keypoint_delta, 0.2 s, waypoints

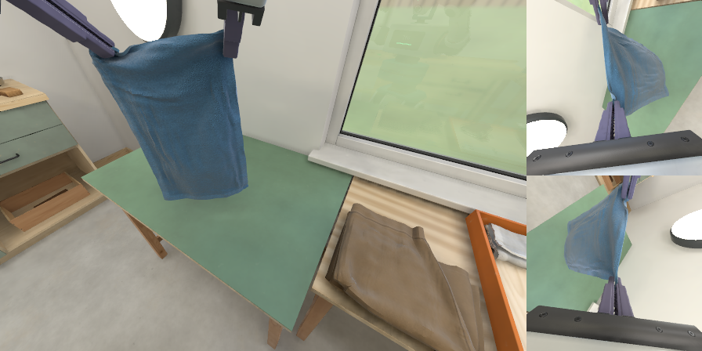R -56 48 389, -24 69 68, -3 -71 71, 3. L -268 46 380, 19 69 70, 3 71 -70, 3. Base. Head 0 41. Camera 529, 0 66 75, 100 0 0

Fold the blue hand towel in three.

R501499500499498502499504496 L500500501499497502499503495 B500500500
